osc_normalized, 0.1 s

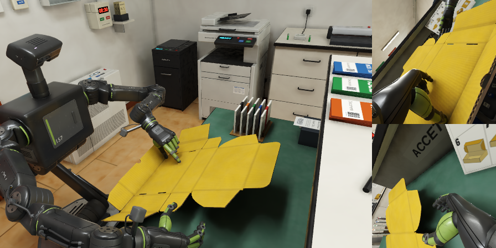R 716 -204 898, -1 97 -23, 90 -9 -42, 71, tips 15 4 124, 21 89 125, 4 90 125, -12 90 122, -27 89 109. L 523 85 823, 45 0 -89, -79 48 -39, 62, tips 15 6 124, 14 -98 125, 6 -43 74, -10 -40 66, -21 -39 60. Base. Camera 920 -613 1460, -36 77 -52, 92 40 -5

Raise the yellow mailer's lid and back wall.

[-0.005, 0.064, 0.004, 0.000, 0.000, 0.000, -0.48, 0.000, 0.000, 0.000, 0.000, 0.000, 0.000, 0.000, 0.000, 0.000, 0.000, 0.000, 0.000, 0.000, 0.000, 0.000, 0.000, 0.000, 0.000, 0.000, 0.000, 0.000, -0.23, 0.000, 0.000, 0.000, 0.007, 0.003, 0.006, 0.000, 0.000, 0.000, 0.000, 0.000, 0.000, 0.000, 0.000, 0.000, 0.000, 0.000, 0.000]
